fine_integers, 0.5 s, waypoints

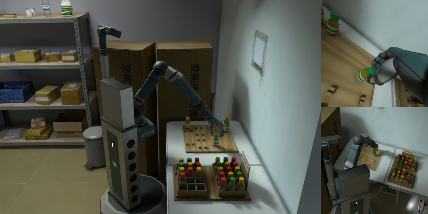R 405 -421 97, 0 0 -100, 61 -79 0, 37, tips 15 21 124, 21 73 125, 4 73 125. Base. Camera -965 -1462 1063, 59 70 -41, 76 -65 -2
40486,-42117,9713,-29715,-10158,11,3738,1482,2060,12436,2144,7280,12501,365,7316,12529,0,0,0

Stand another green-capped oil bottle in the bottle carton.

40486,-42115,9722,-29721,-10153,19,2149,1497,2906,12436,2141,6521,12501,368,6351,12530,-33,-1,2
